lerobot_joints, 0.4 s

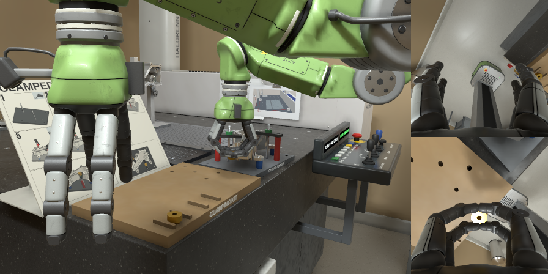R joints -11 -16 50 73 129 137 -71, 459 -122 937, 1 1 -100, -86 -50 -1, 0, tips 19 -7 129, 18 5 130, -18 6 129, -18 -5 130. L joints 31 -26 85 52 123 144 -148, 415 397 1024, 0 0 -100, 49 -87 0, 126, tips 18 74 147, 18 -74 147, -18 -74 147, -18 74 147. Torso joints 823. Base. Camera 174 664 1157, 40 -89 -20, -91 -42 2
{"right_j1.pos": -10.9, "right_j2.pos": -15.5, "right_j3.pos": 50.3, "right_j4.pos": 73.1, "right_j5.pos": 128.6, "right_j6.pos": 137.0, "right_j7.pos": -71.0, "right_grip.pos": 0, "right_thumb_x.pos": 18.6, "right_thumb_y.pos": -6.8, "right_thumb_z.pos": 129.3, "right_index_x.pos": 18.4, "right_index_y.pos": 4.6, "right_index_z.pos": 129.5, "right_middle_x.pos": -18.4, "right_middle_y.pos": 5.8, "right_middle_z.pos": 129.2, "right_ring_x.pos": -18.4, "right_ring_y.pos": -5.4, "right_ring_z.pos": 129.7, "left_j1.pos": 30.9, "left_j2.pos": -25.9, "left_j3.pos": 85.1, "left_j4.pos": 51.6, "left_j5.pos": 123.5, "left_j6.pos": 143.5, "left_j7.pos": -147.9, "left_grip.pos": 100, "left_thumb_x.pos": 18.4, "left_thumb_y.pos": 74.0, "left_thumb_z.pos": 146.6, "left_index_x.pos": 18.4, "left_index_y.pos": -74.1, "left_index_z.pos": 146.5, "left_middle_x.pos": -18.4, "left_middle_y.pos": -74.1, "left_middle_z.pos": 146.5, "left_ring_x.pos": -18.4, "left_ring_y.pos": 74.1, "left_ring_z.pos": 146.5, "t1.pos": 822.9, "forward.pos": 0.0, "left.pos": 0.0, "turn_left.pos": 0.0}

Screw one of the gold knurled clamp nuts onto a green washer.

{"right_j1.pos": 3.6, "right_j2.pos": -21.9, "right_j3.pos": 61.4, "right_j4.pos": 69.3, "right_j5.pos": 126.0, "right_j6.pos": 139.9, "right_j7.pos": -105.1, "right_grip.pos": 0, "right_thumb_x.pos": 18.5, "right_thumb_y.pos": 0.0, "right_thumb_z.pos": 125.1, "right_index_x.pos": 18.4, "right_index_y.pos": -6.3, "right_index_z.pos": 123.1, "right_middle_x.pos": -18.4, "right_middle_y.pos": -5.0, "right_middle_z.pos": 123.0, "right_ring_x.pos": -18.4, "right_ring_y.pos": 6.6, "right_ring_z.pos": 122.5, "left_j1.pos": 30.9, "left_j2.pos": -25.9, "left_j3.pos": 85.0, "left_j4.pos": 51.6, "left_j5.pos": 123.4, "left_j6.pos": 143.5, "left_j7.pos": -147.8, "left_grip.pos": 100, "left_thumb_x.pos": 18.4, "left_thumb_y.pos": 74.0, "left_thumb_z.pos": 146.6, "left_index_x.pos": 18.4, "left_index_y.pos": -74.1, "left_index_z.pos": 146.5, "left_middle_x.pos": -18.4, "left_middle_y.pos": -74.1, "left_middle_z.pos": 146.5, "left_ring_x.pos": -18.4, "left_ring_y.pos": 74.1, "left_ring_z.pos": 146.5, "t1.pos": 822.9, "forward.pos": 0.0, "left.pos": 0.1, "turn_left.pos": 0.0}
